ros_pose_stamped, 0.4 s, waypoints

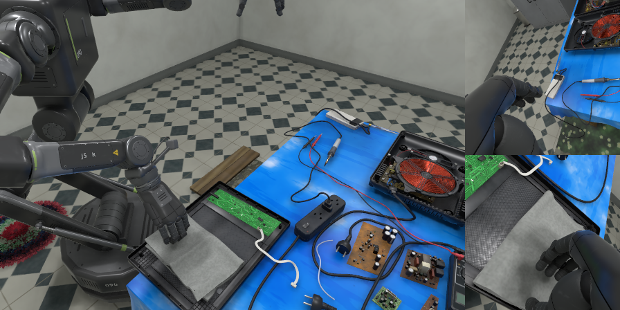R 323 -427 52, -10 9 -99, 70 -70 -14, 36, tips 15 21 124, 21 72 125, 4 72 125, -12 73 121, -28 75 109. L 600 -3 447, -1 0 -100, -100 0 1, 96, tips 15 12 123, 21 -106 124, 4 -106 125, -13 -107 122, -28 -104 102. Camera 428 -914 667, 8 77 -63, 99 -10 0
right_pose: {position: {x: 0.3232, y: -0.4269, z: 0.0522}, orientation: {x: -0.922, y: -0.380, z: 0.029, w: 0.062}}
right_gripper: {position: 0.0362}
right_thumb: {thumb_x: 0.0145, thumb_y: 0.0208, thumb_z: 0.1237}
right_index: {index_x: 0.0210, index_y: 0.0719, index_z: 0.1250}
right_middle: {middle_x: 0.0037, middle_y: 0.0722, middle_z: 0.1249}
right_ring: {ring_x: -0.0123, ring_y: 0.0729, ring_z: 0.1214}
right_little: {little_x: -0.0276, little_y: 0.0748, little_z: 0.1088}
left_pose: {position: {x: 0.5999, y: -0.0031, z: 0.4470}, orientation: {x: 0.707, y: -0.707, z: -0.003, w: 0.001}}
left_gripper: {position: 0.0960}
left_thumb: {thumb_x: 0.0151, thumb_y: 0.0120, thumb_z: 0.1231}
left_index: {index_x: 0.0211, index_y: -0.1057, index_z: 0.1242}
left_middle: {middle_x: 0.0040, middle_y: -0.1062, middle_z: 0.1253}
left_ring: {ring_x: -0.0125, ring_y: -0.1069, ring_z: 0.1215}
left_little: {little_x: -0.0281, little_y: -0.1044, little_z: 0.1022}

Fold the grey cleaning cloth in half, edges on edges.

right_pose: {position: {x: 0.3254, y: -0.4280, z: 0.0263}, orientation: {x: -0.924, y: -0.381, z: 0.017, w: 0.041}}
right_gripper: {position: 0.0361}
right_thumb: {thumb_x: 0.0145, thumb_y: 0.0209, thumb_z: 0.1237}
right_middle: {middle_x: 0.0037, middle_y: 0.0720, middle_z: 0.1249}
right_little: {little_x: -0.0275, little_y: 0.0749, little_z: 0.1088}
left_pose: {position: {x: 0.6000, y: -0.0033, z: 0.4469}, orientation: {x: 0.707, y: -0.707, z: -0.003, w: 0.001}}
